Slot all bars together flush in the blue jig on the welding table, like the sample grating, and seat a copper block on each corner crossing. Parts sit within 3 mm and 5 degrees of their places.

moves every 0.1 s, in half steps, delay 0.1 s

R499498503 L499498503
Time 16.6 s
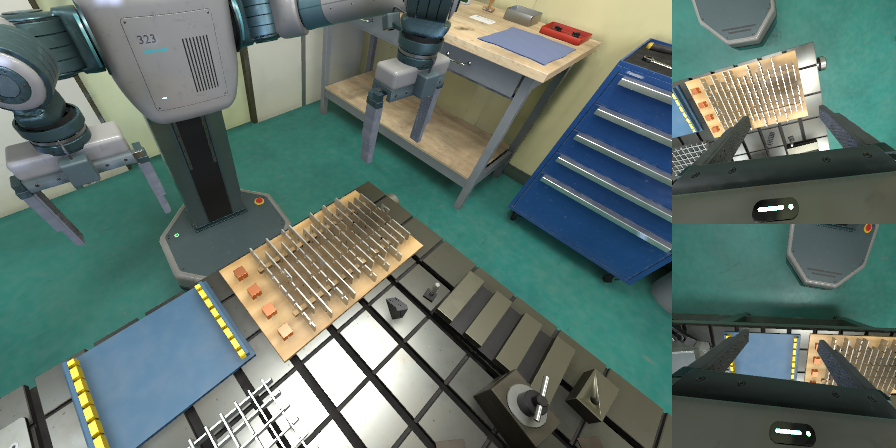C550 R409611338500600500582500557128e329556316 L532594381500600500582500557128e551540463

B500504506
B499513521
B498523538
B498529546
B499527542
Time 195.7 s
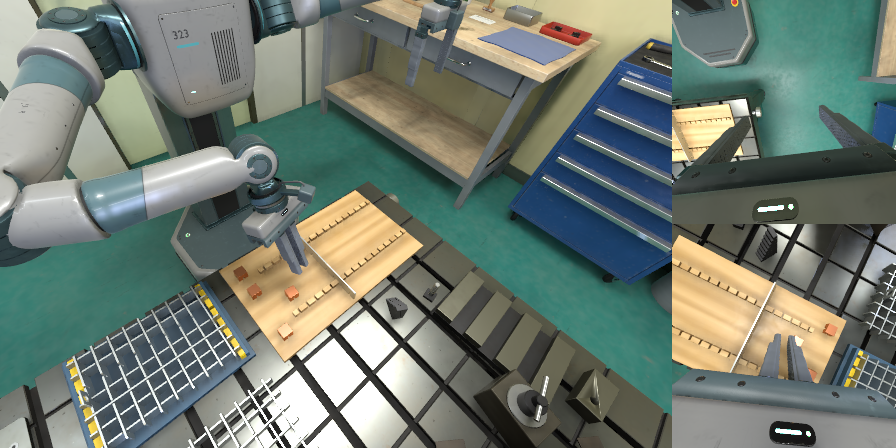C550 R490645341529593477443498418013e396585319 L566594465500600500573500568128e555552545

R560502552495540489500e599516535
R546514539496530491500e575520530
R529526526497520493500e550524524
R515536515e524526514
R505538506
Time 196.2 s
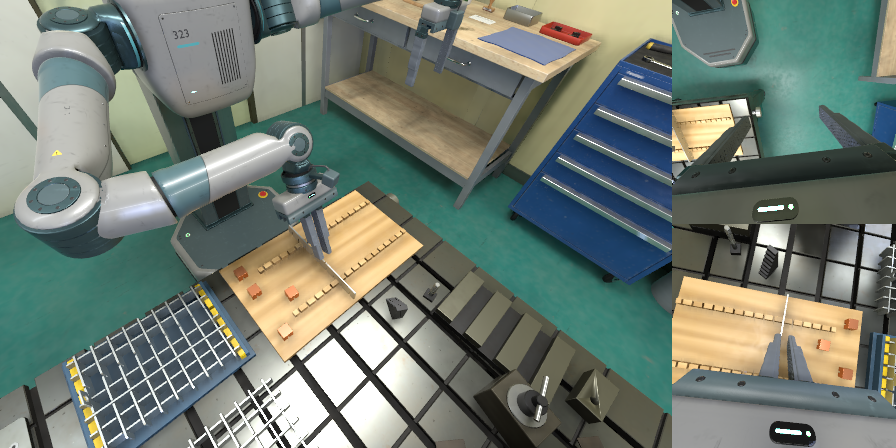C550 R500647349528591469426500433013e410589324 L566594465500600500573500568128e555552545

R502532504
R498522501
R498512501
hold
hold
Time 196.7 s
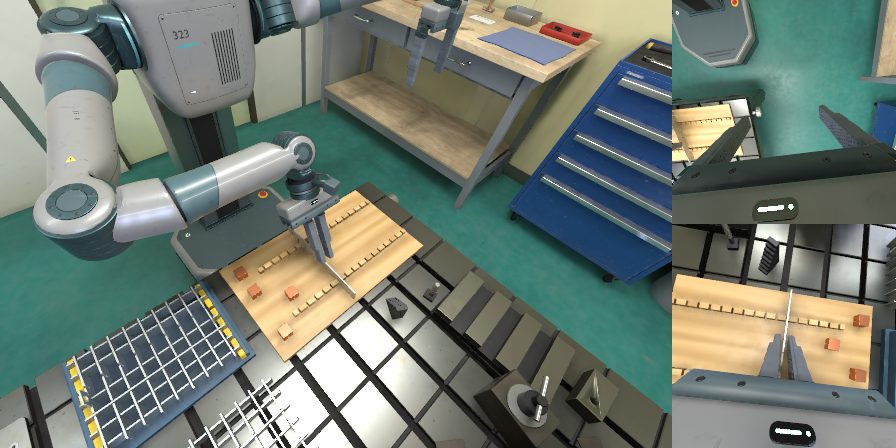C550 R501653350528590468425500434013e411591325 L566594465500600500573500568128e555552545

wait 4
R497498499
hold
hold
R496504500502502499500
R496510500
R496516500
R497516499
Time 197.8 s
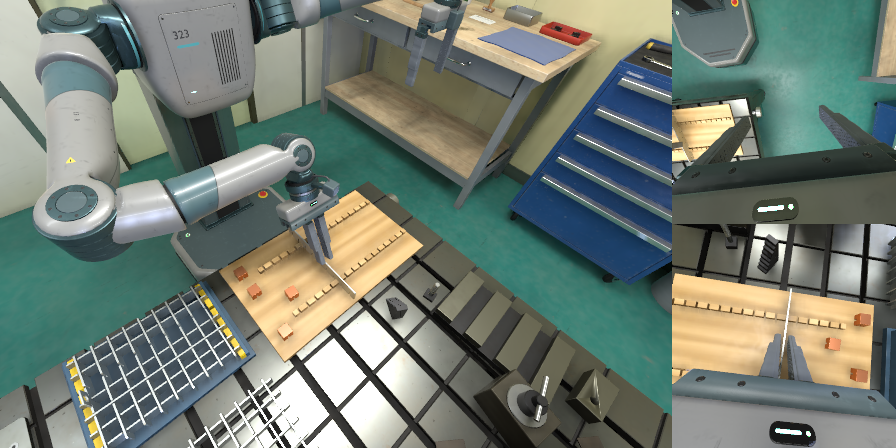C550 R501654350528591468425501434013e410593325 L566594465500600500573500568128e555552545

R497512499
hold
hold
R498500501500500500487
hold
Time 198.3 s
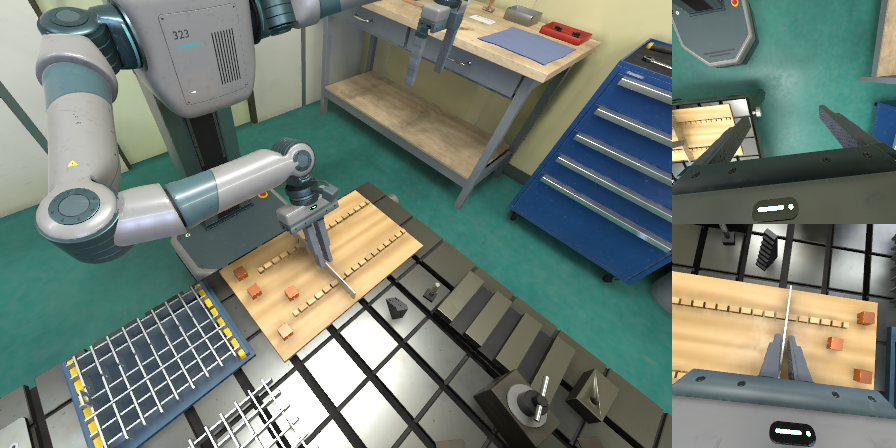C550 R501656349528591468425501434013e410594325 L566594465500600500573500568128e555552545

R498498501
hold
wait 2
R496488502
R496476502
R497454499
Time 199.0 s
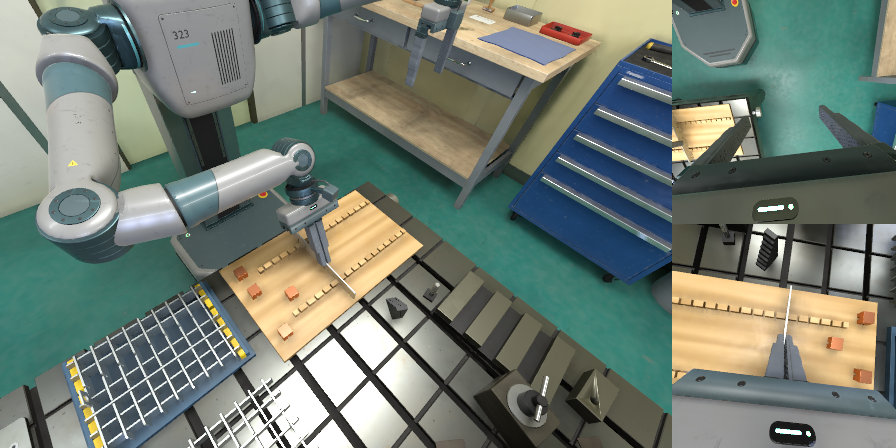C550 R501655350528591468425501434003e410593325 L566594465500600500573500568128e555552545

R497432497
R491406495501498502500
R484392494502492504500
R472402486502486504500
R461428480502480505500e454448477
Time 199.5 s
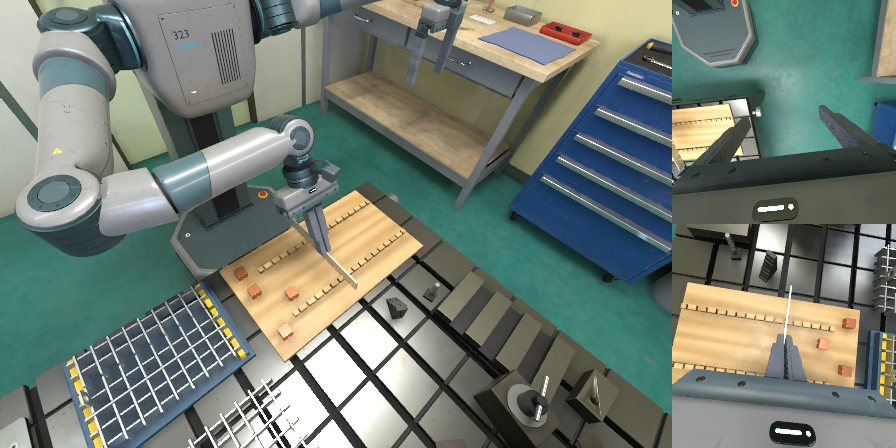C550 R499639349528591470427500432003e409584323 L566594465500600500573500568128e555552545

R445458470503472507500
R433478462504464509500
R423490456504458509500
R418496454504456509500
R415498453504454509500
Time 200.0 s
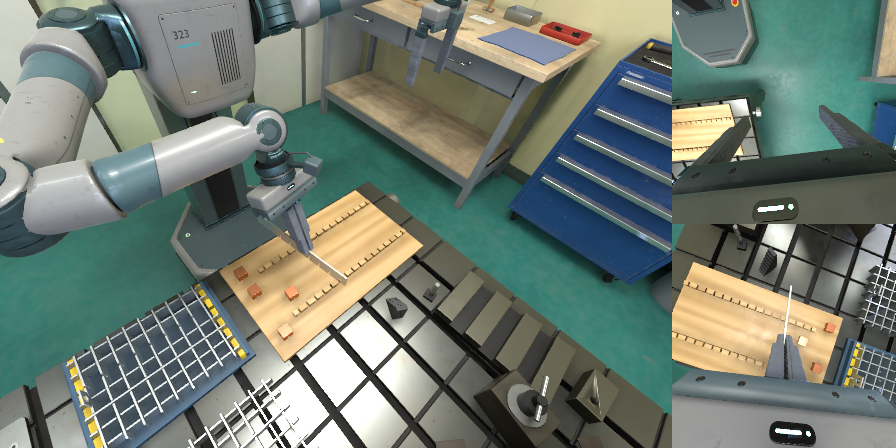C550 R488634342529593477442498419003e396579318 L566594465500600500573500568128e555552545

R414498451503454507500
R414498451505452506500
R413498452504452505500
R413498452504452505500
R413498452503452503500
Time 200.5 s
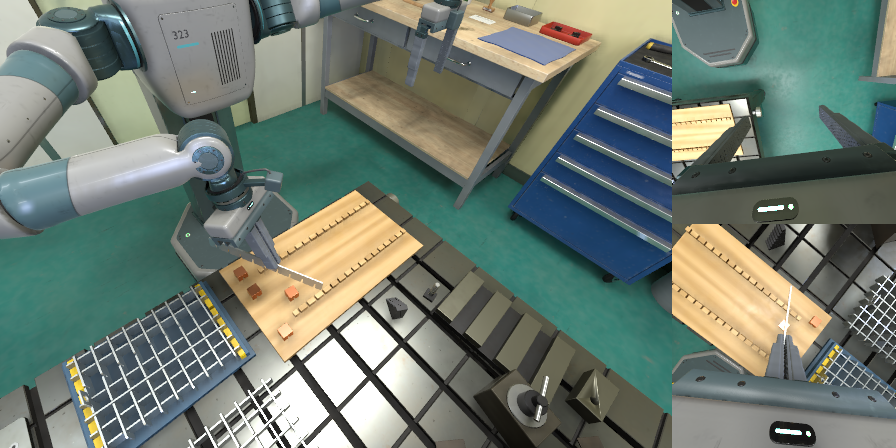C550 R470634332530595491474499403003e369578315 L566594465500600500573500568128e555552545

R414498451503452501500e391494507
R414498451504452500500e399490510
R414498451504452498500
R413496452504452498500
R413496452503452497500
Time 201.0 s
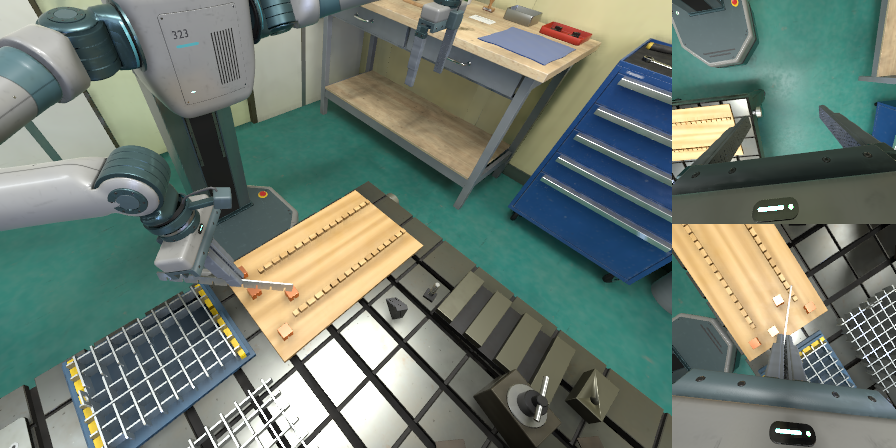C550 R454634322531595503506501400003e348577317 L566594465500600500573500568128e555552545

R412496450503452497500
R414498451502452495500
R414496451503452492500
R414496451503452492500
R413496452502452490500
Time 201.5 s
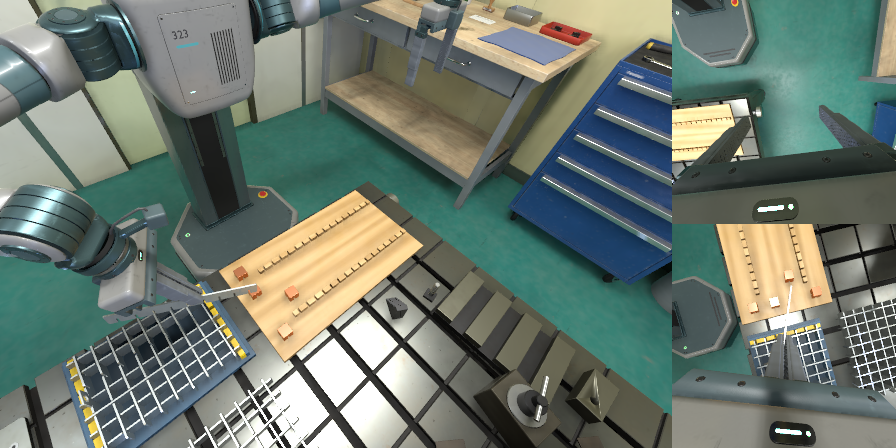C550 R437634313531594516538503408003e333577321 L566594465500600500573500568128e555552545

R418496454502454490500
R421498456502456490500
R430504461502462490500
R444510468500470491500
R462524480499480494500
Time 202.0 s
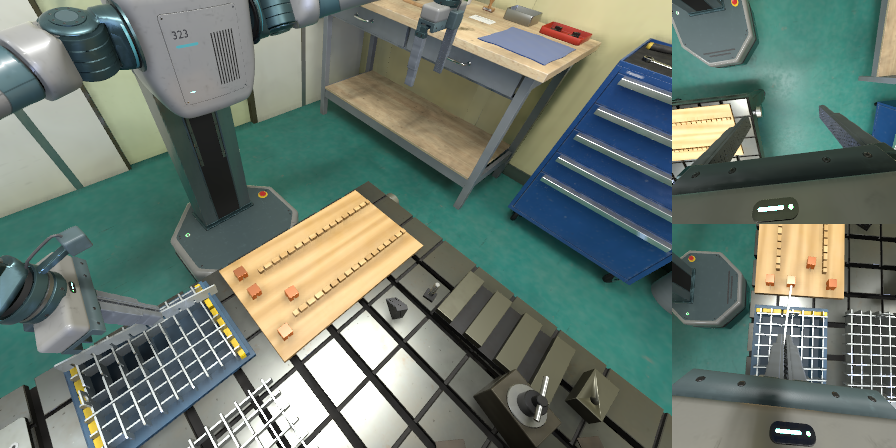C550 R423635304532591526562501422003e325578325 L566594465500600500573500568128e555552545

R478534490
R490542498
R496544500500498500500
R498544501
R498540501
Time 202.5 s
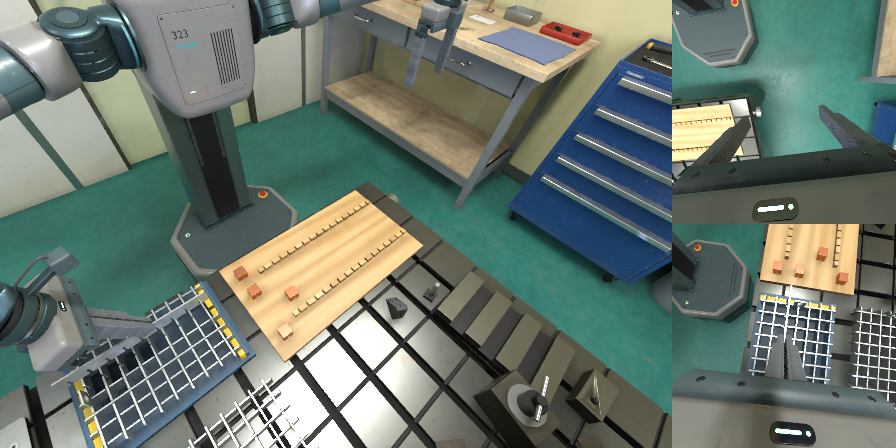C550 R420642303532591528566500425003e324580325 L566594465500600500573500568128e555552545

R498532501
R498520501
hold
Re504498498
hold
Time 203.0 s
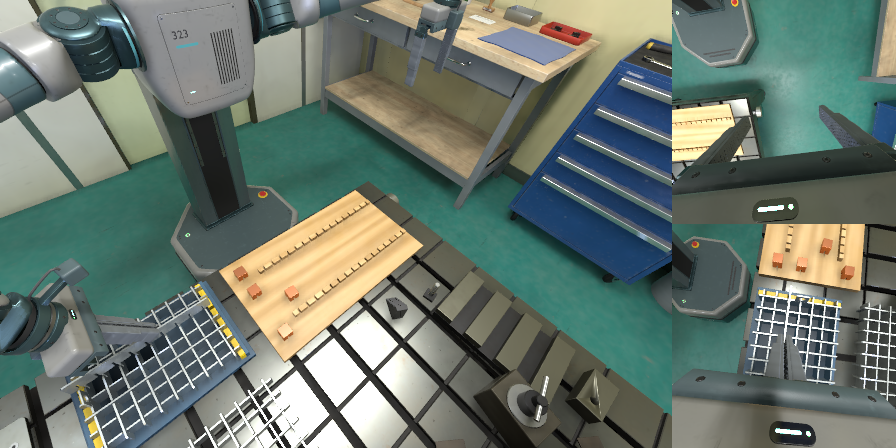C550 R420647302532591528566500425003e325582325 L566594465500600500573500568128e555552545

R499498503
hold
hold
hold
hold
hold
R501496502
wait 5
R499502503
R502508504502500499500
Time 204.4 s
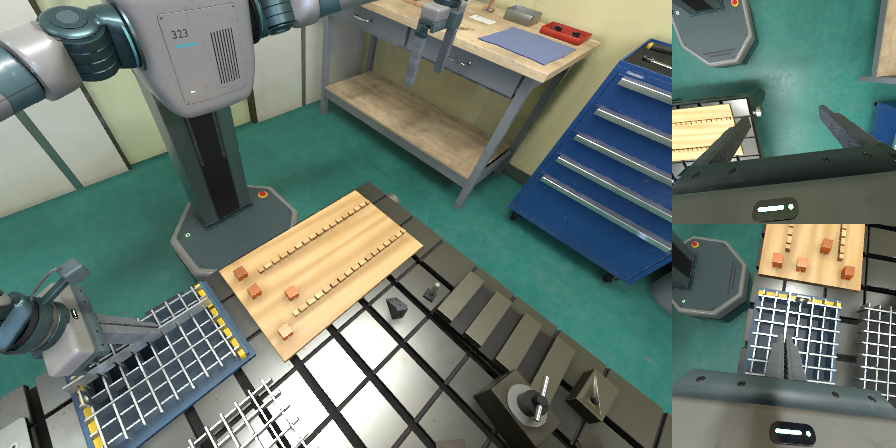C550 R421648303532591528566500425003e325581325 L566594465500600500573500568128e555552545

R502516504503500497500
R500520504
R498520501
R498516501501500497500
R497512499
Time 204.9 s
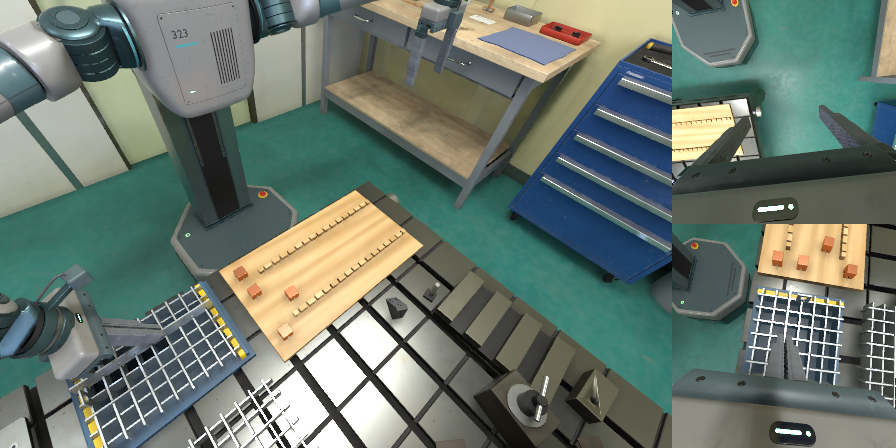C550 R421651303533590529566500425003e325582326 L566594465500600500573500568128e555552545

R497512499
R498514501
R499516503499500503500
R501518502497500503500
R501516502497500503510
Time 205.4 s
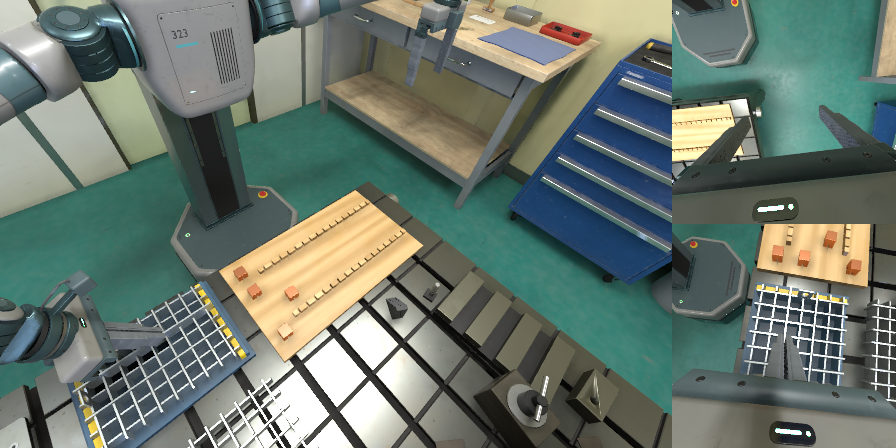C550 R421655303533590529566500425003e325584325 L566594465500600500573500568128e555552545

R501512502
hold
hold
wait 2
R499492503
R499480503
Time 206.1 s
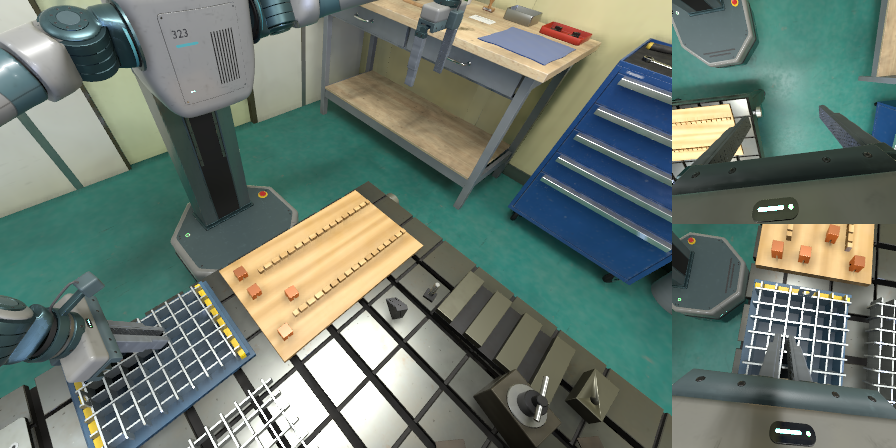C550 R421656303532590528566500425013e326584325 L566594465500600500573500568128e555552545

R502460504498500501500
R508442503
R530438504495500504500
R553446507493500510523e555486475
R586464510489500514500e587492465
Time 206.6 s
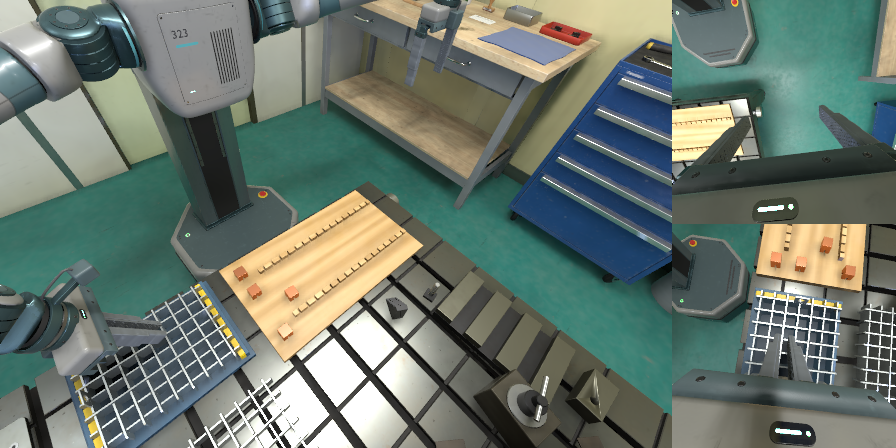C550 R424647303530592527566500425027e328582324 L565594465500600500573500568128e555552545

R609482513484500518500e614492460
R625492514483500521500
R634498515481500522500
R636498516481500522500
R638498515479500521500
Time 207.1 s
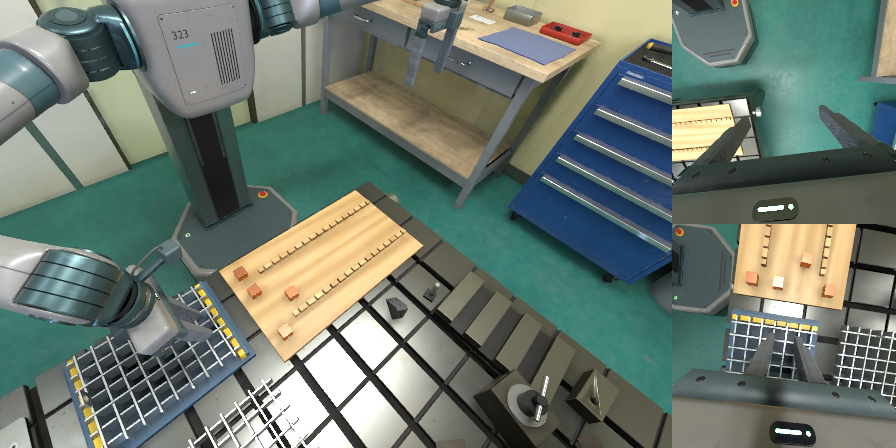C550 R448645306518597517566501425036e354581316 L566594465500600500573500568128e555552545

R638498515479500521500
R634500515479502521500
R625500514480502520500
R611504512483500516500
R583512509486500513500
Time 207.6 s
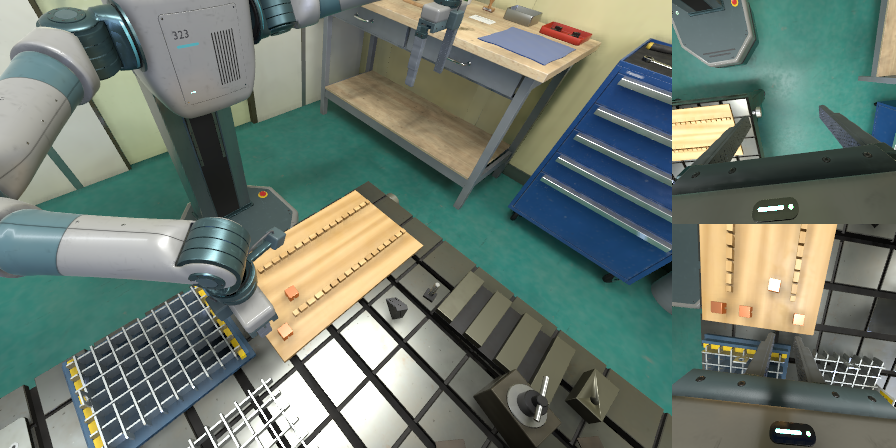C550 R473646308504600504566501425036e386579316 L566594465500600500573500568128e555552545

R558524507
R530536504
R514542502496500502500
R503542501
R500538500
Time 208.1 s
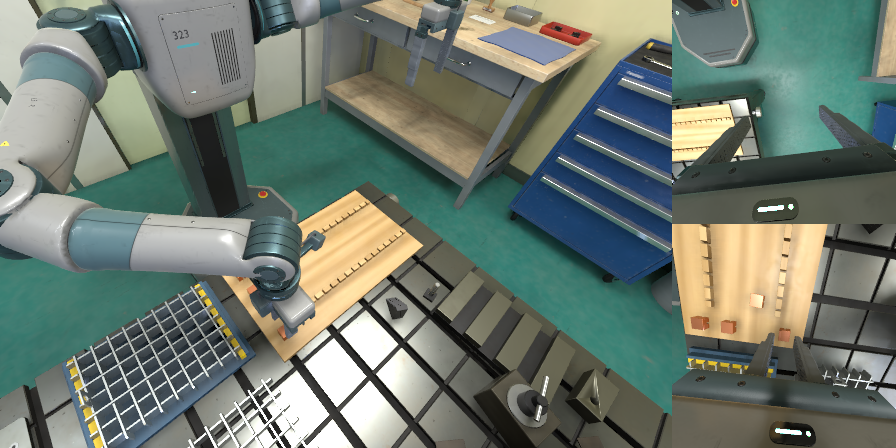C550 R481652309499600500566501425036e397581319 L566594465500600500573500568128e555552545

R498530501
R498522501
hold
hold
hold
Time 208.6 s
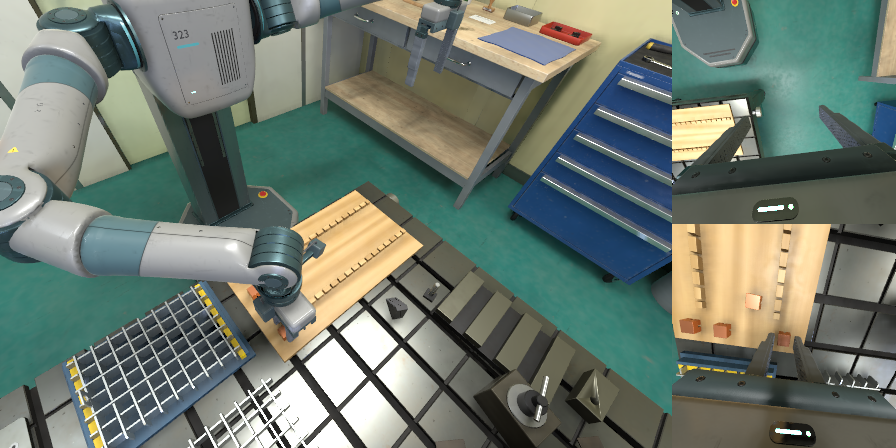C550 R481657309499600500566500425036e397584319 L566594465500600500573500568128e555552546

hold
hold
hold
R497498499
R495498498
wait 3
R498498501
hold
hold
R498506501
R500512500
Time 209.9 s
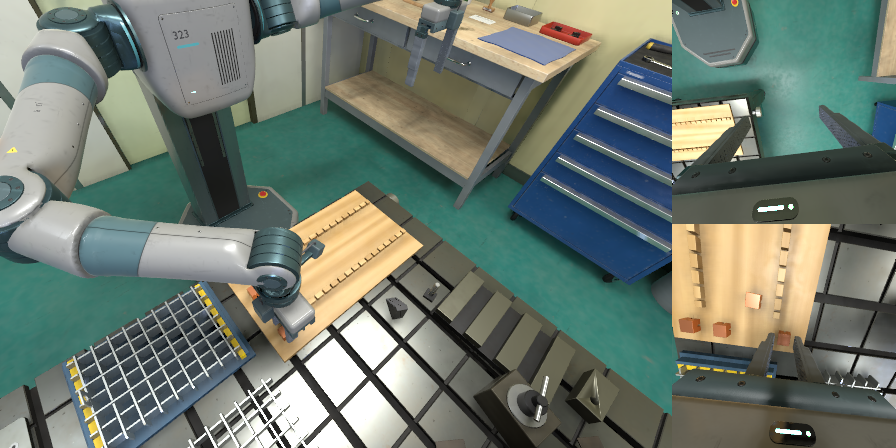C550 R481657309500600500566500425036e396584319 L566594465500600500573500568128e555552545

R498518501
R498518501
R498514501
hold
hold
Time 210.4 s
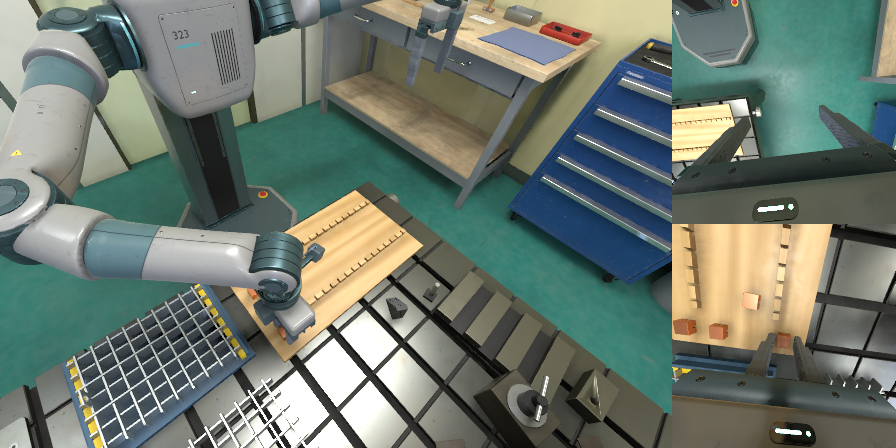C550 R481660309500600500566500425036e397585319 L566594465500600500573500568128e555552545

R498500501502500499464
hold
hold
hold
hold
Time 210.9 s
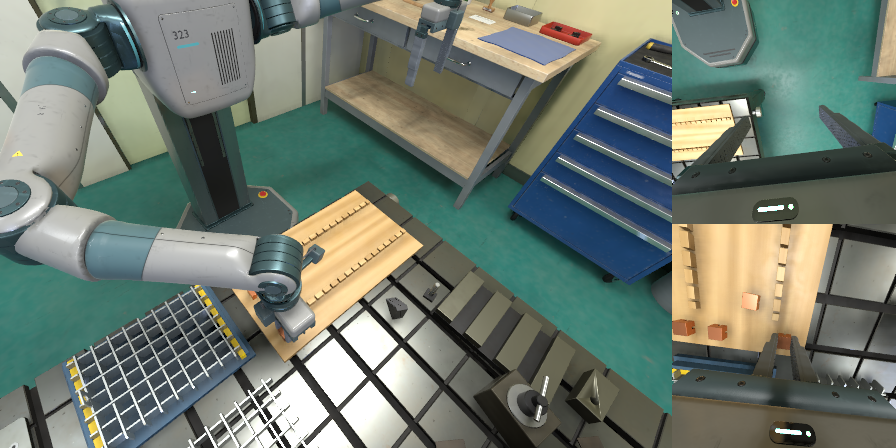C550 R481660309500600501566501425023e397586319 L566594465500600500573500568128e555552545

hold
R498488501
R496474500
R495452498
R486436493
R468434477
R443442460
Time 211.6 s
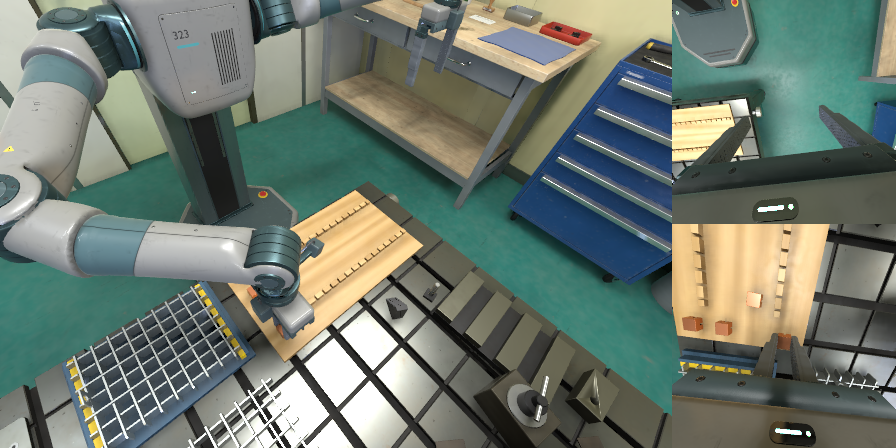C550 R480652307500600500566500425023e395581318 L566594465500600500573500568128e555552545

R414462440
R394478425e412482485
R381490415
R375496411
R374498410
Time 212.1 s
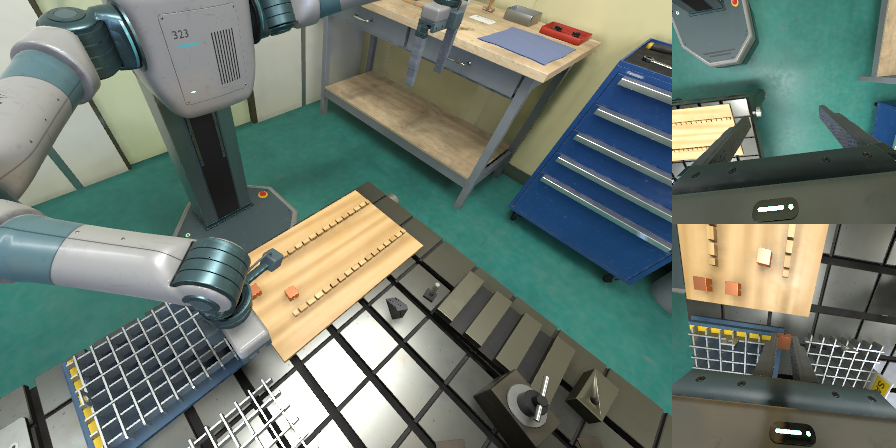C550 R461648294500600501566500425023e378578315 L566594465500600500573500568128e555552546

R372498410
R374498410
R374498410
R374498410
R375498411
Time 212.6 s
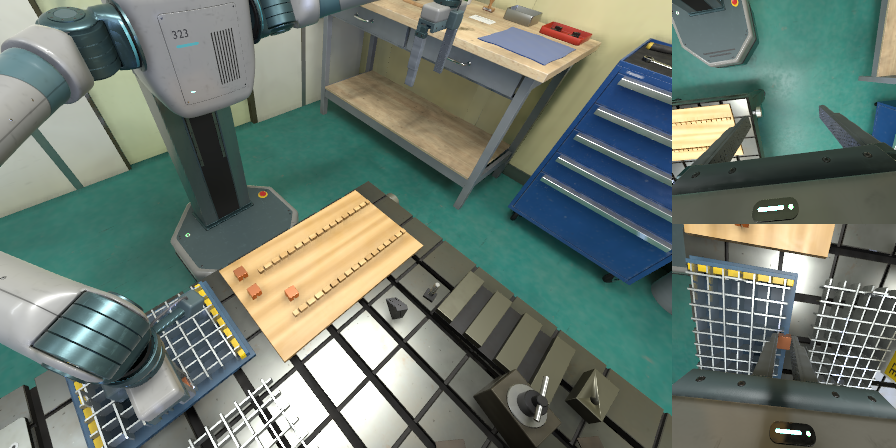C550 R439648278500600501566501425023e364578315 L566594465500600500573500568128e555552546

R379500416
R389502423
R411510439
R436516456
R463518475
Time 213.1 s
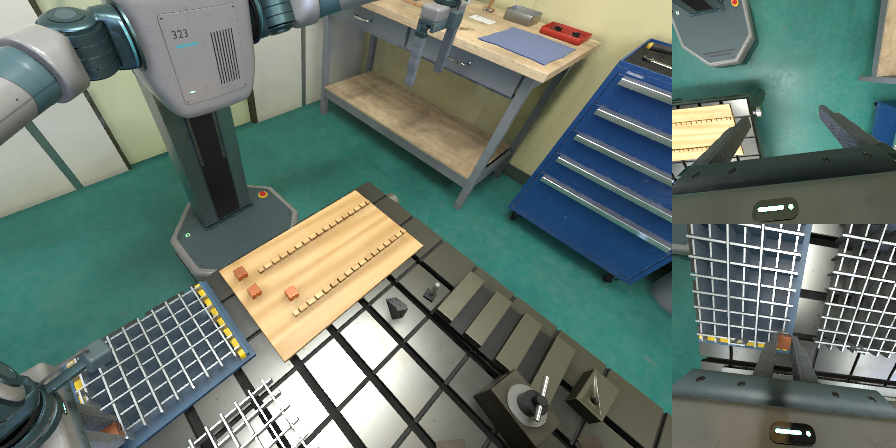C550 R417649262500600501566501425023e352578317 L566594465500600500573500568128e555552546

R482514488
R492508497498500501500
hold
hold
hold
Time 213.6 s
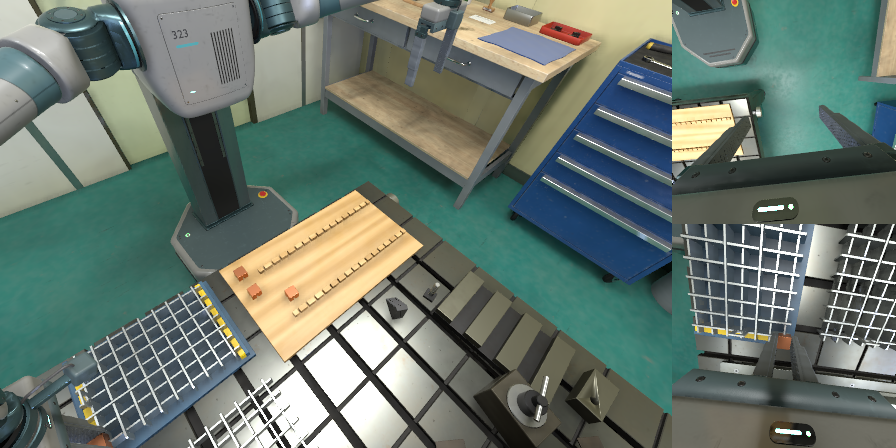C550 R414652260500600500566500425023e351579317 L566594465500600500573500568128e555552545

hold
hold
R501498502
R502496504
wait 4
R499502503499500498500
R499506503
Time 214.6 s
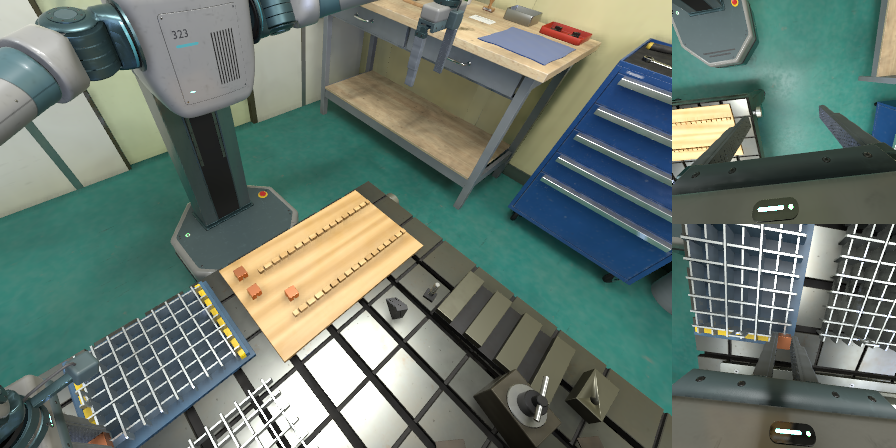C550 R415651260500600500566500425023e351579317 L566594465500600500573500568128e555552545

R499510503
R499512503
R499512503
R499512503500500500513
R499510503
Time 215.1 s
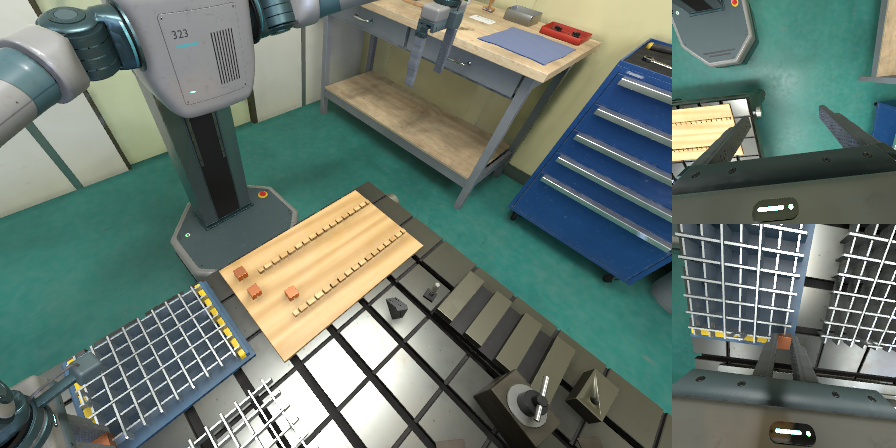C550 R415654260501600500566500425025e351580317 L566594465500600500573500568128e555552545

hold
hold
hold
hold
R498488501
R501476502
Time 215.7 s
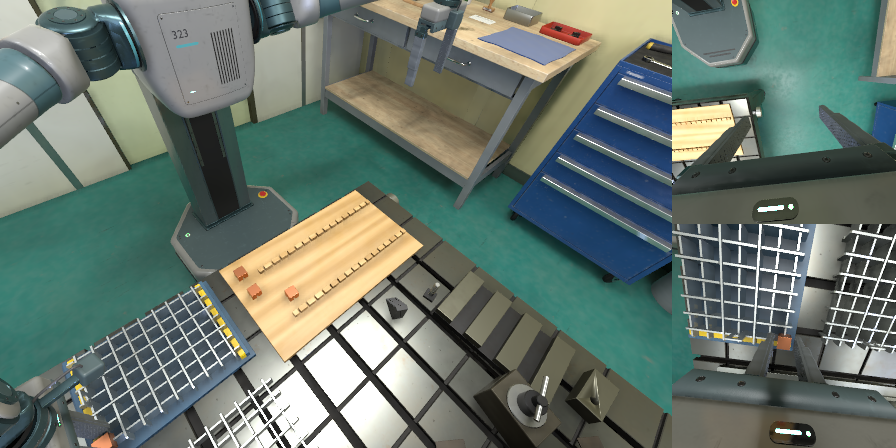C550 R415655261500600500566500425036e351580317 L566594465500600500573500568128e555552545

R505464506
R511458515
R531462534e509478496
R551470554500502500500e515482495
R572482577e521494497
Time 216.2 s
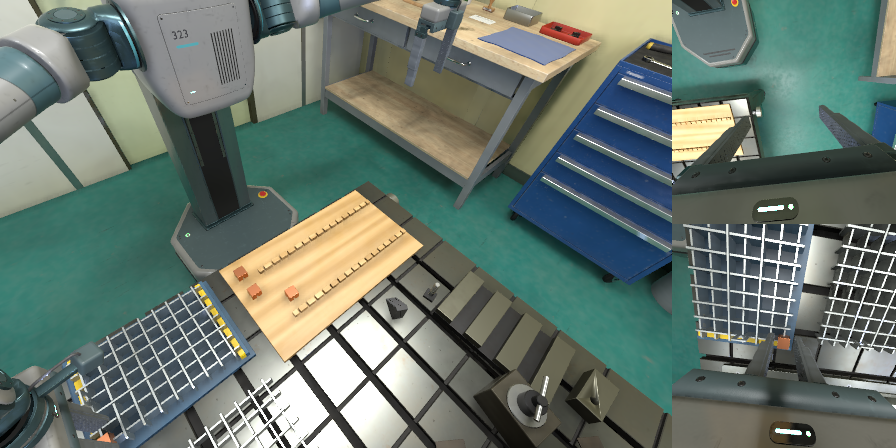C550 R418649263501600500566500425036e350578317 L566594465500600500573500568128e555552545

R586490595500502500500e531498495
R597494603500502500500e541504495
R598498607500504500500e548504494
R599498609
R599498609502504499500
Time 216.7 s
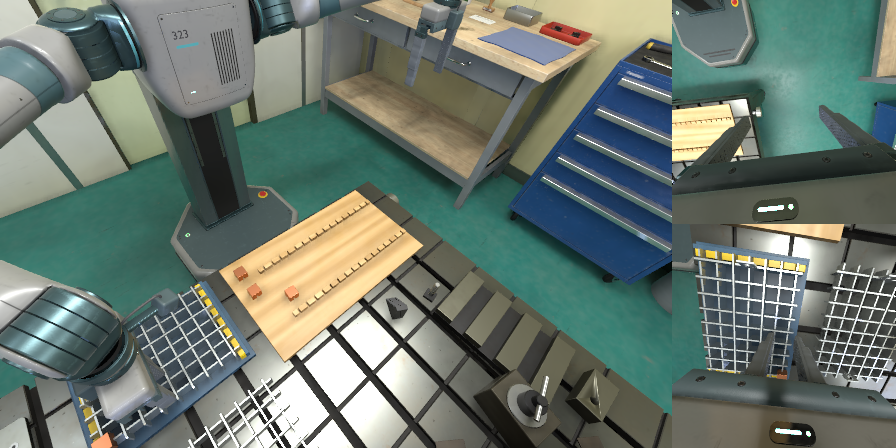C550 R435647281500600499564499423036e356577316 L566594465500600500573500568128e555552545

R599498609
R601498608502504499500
R601498608
R601498608
R599498609502502499500
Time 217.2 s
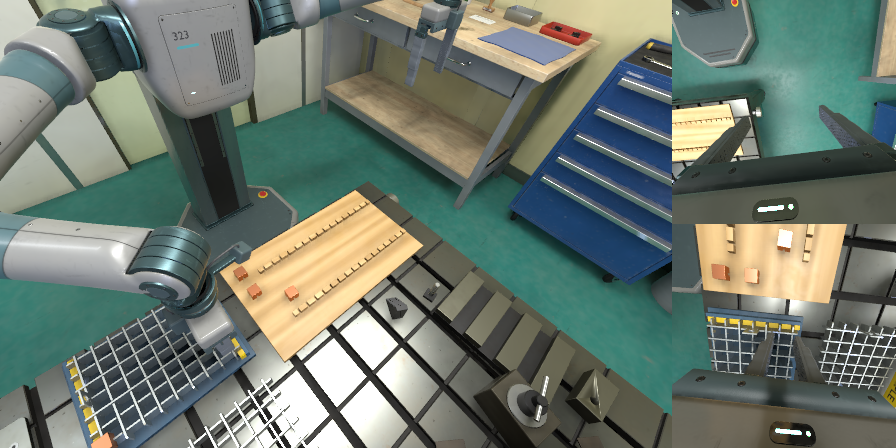C550 R457647304500600500562500422036e372578315 L566594465500600500573500568128e555552545

R598498607502504499500
R598500607
R597500603e601502516
R586506593500502500500
R572512577
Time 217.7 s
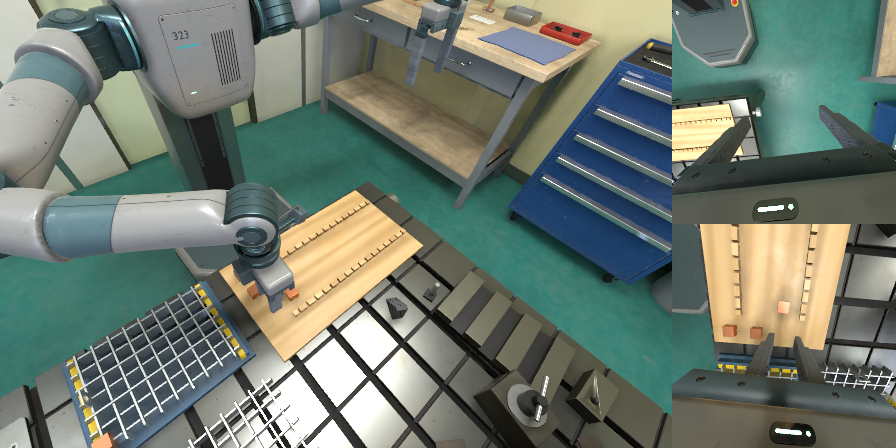C550 R474648322500600500561500421036e387580316 L566594465500600500573500568128e555552545

R548524553500502500500
R527532530
R510538513
R502538505
R499530503
